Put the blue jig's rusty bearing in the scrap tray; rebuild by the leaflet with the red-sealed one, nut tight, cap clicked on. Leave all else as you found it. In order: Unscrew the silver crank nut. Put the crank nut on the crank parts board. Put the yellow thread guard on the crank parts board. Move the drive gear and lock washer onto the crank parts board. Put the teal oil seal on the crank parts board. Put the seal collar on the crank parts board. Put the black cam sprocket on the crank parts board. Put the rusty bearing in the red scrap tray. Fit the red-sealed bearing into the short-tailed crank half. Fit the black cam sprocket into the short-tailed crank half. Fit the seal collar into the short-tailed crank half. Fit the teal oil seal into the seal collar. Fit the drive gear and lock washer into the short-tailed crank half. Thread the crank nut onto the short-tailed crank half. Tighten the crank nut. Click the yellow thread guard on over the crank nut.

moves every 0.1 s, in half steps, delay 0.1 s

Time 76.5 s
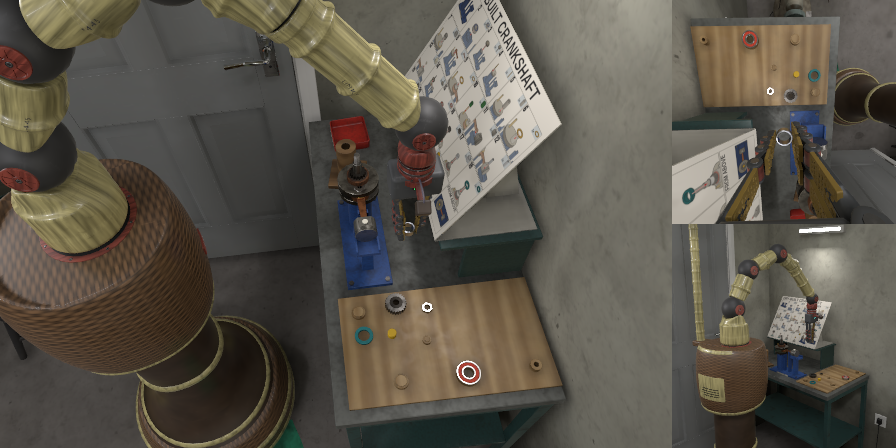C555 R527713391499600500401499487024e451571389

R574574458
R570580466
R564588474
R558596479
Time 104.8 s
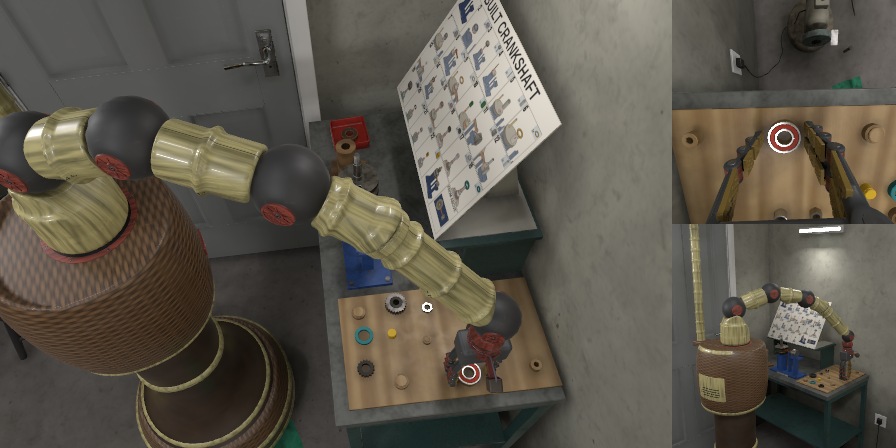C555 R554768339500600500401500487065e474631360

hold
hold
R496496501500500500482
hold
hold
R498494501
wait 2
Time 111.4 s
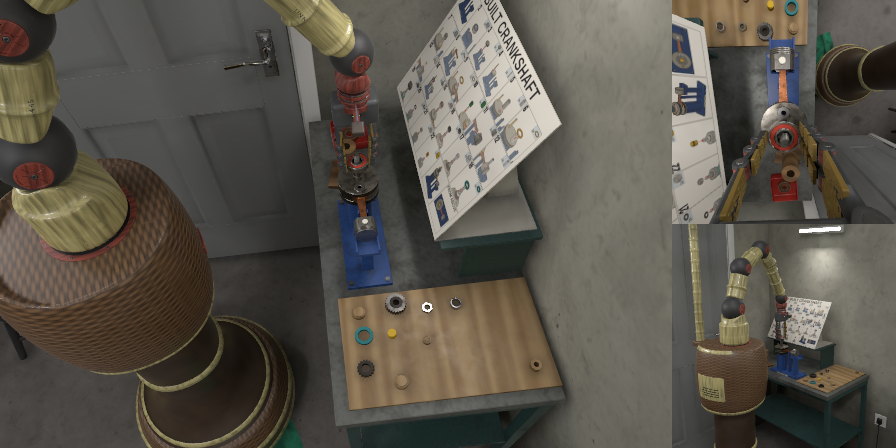C555 R498714443500600500401500487050e436564416

R500542497
R499536496
R497522497
R497510497
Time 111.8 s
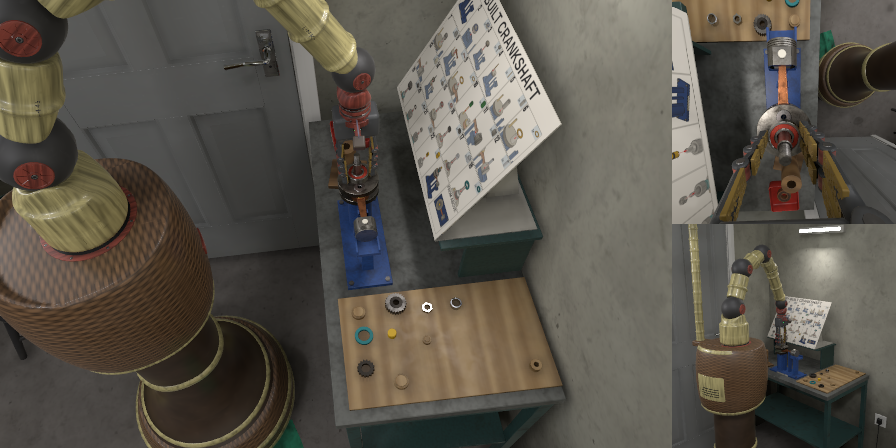C555 R498722443500600499401500487050e440568418

hold
hold
R497500497500500500510
R497500497500500500509
hold
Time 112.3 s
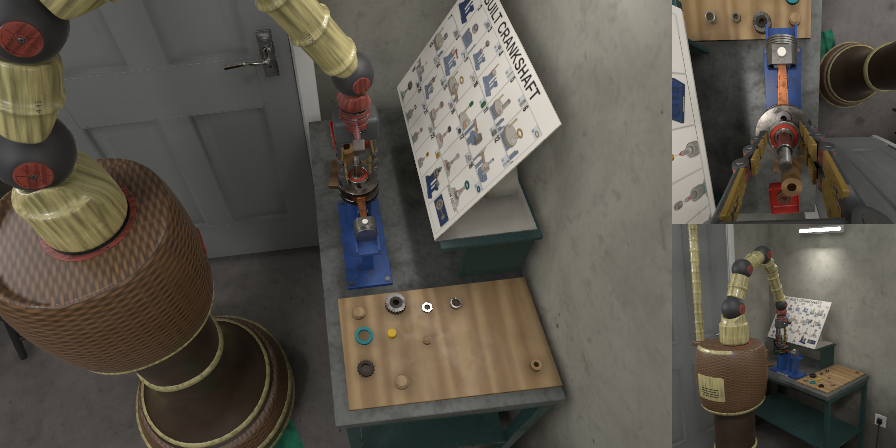C555 R498723443500600500401500487050e440569418

hold
hold
hold
R499484498
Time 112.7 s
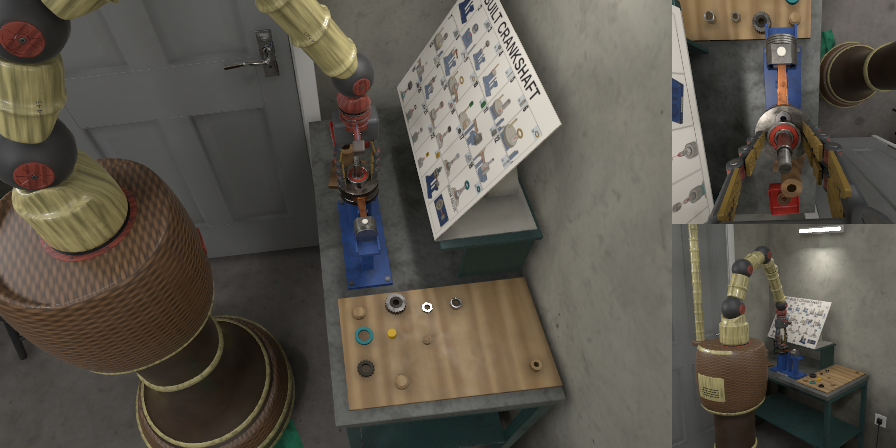C555 R498724443500600500401500487059e440569418

R499462498
R500436497
R497418497
R499412498
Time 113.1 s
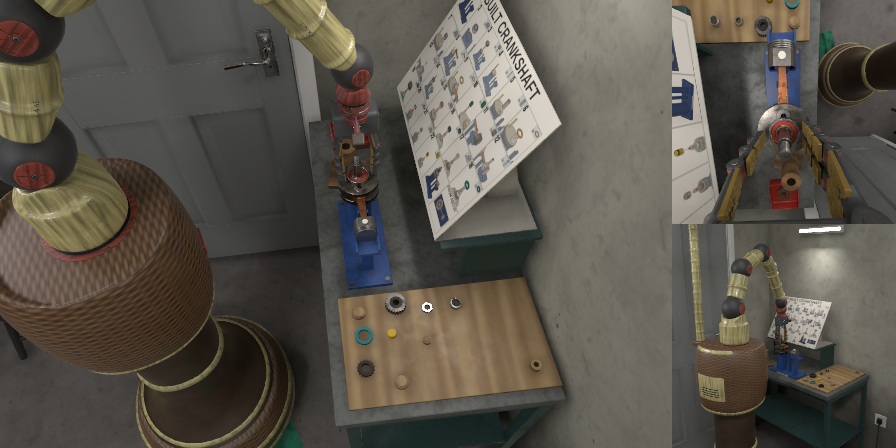C555 R498715443501600500401501487059e435563416

R499420498
R500440490
R502462477
R501484453
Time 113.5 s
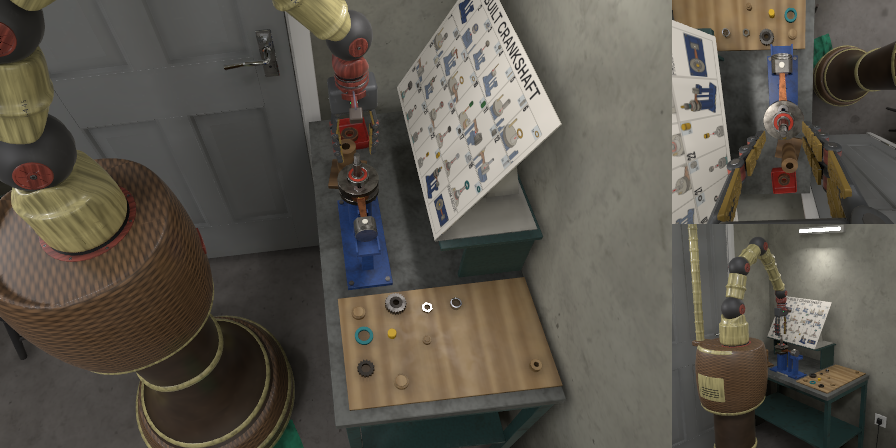C555 R498702442501600500401501487059e430557413

R499500426
R499510403
R500516392
R501524391500500500500
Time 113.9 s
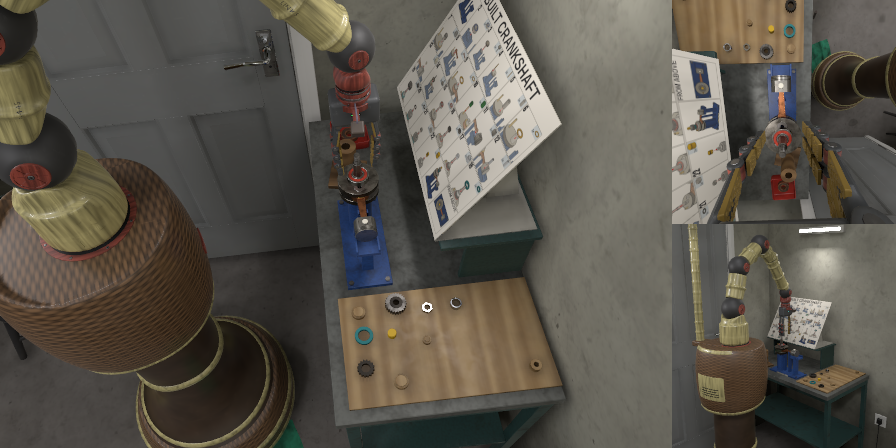C555 R498701429500600500401500487059e429555406

R500530392
R500534392
R501538393
R499540395
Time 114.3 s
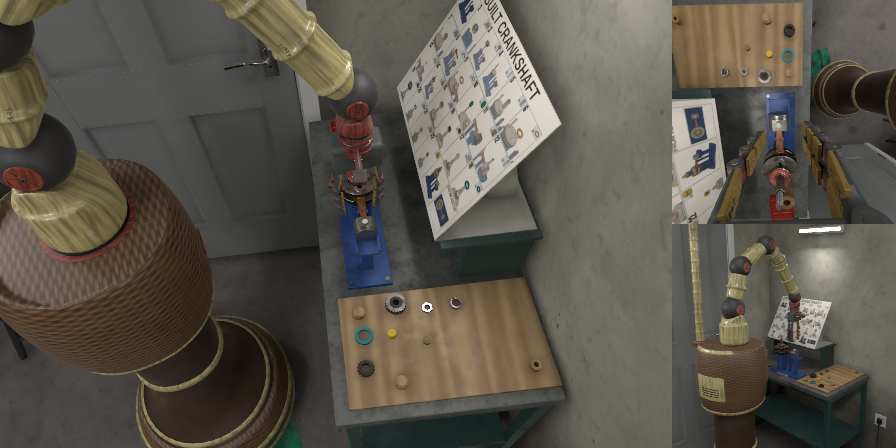C555 R499708403500600501401500487059e434557394

R498542396
R499544398
R499548400
R500552402
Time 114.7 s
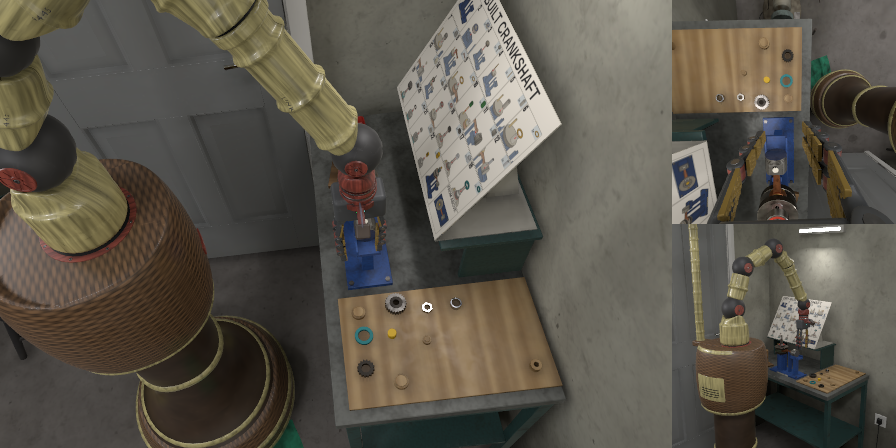C555 R499718382500600501401500487059e439563383

R499556403
R500560405
R501562409
R499568416
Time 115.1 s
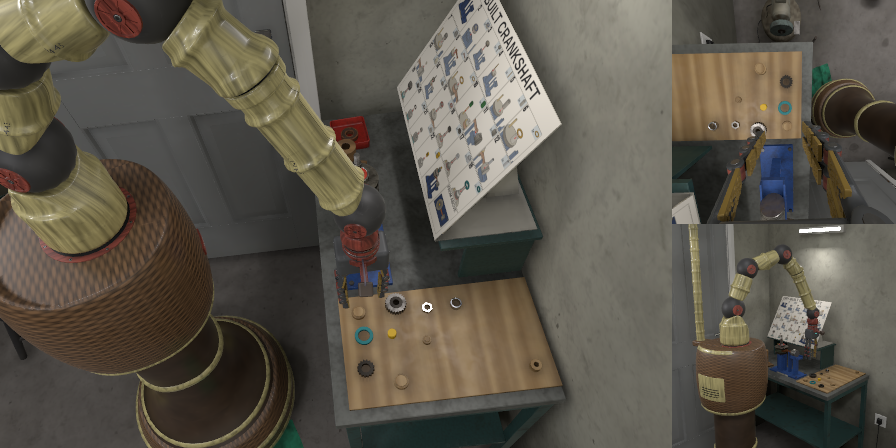C555 R499730362500600501401500487059e446573370

R499576423
R498582434
R498584447499500498500
R498576466
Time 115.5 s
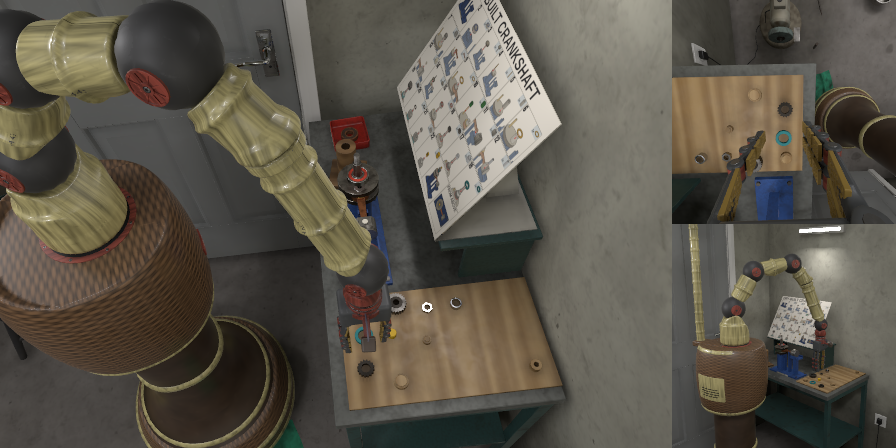C555 R499747346500600500401500487059e453587360

R499558483
R499534496
R498512501
hold
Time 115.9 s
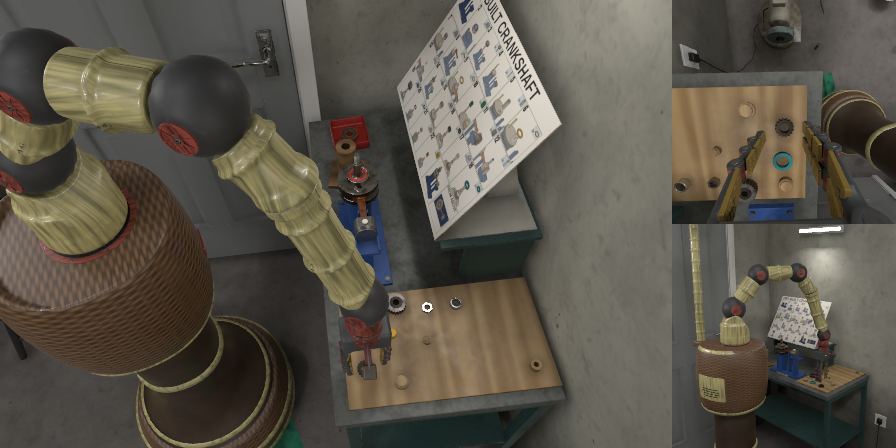C555 R499757342500600500401500487059e456594357

hold
hold
hold
hold
hold
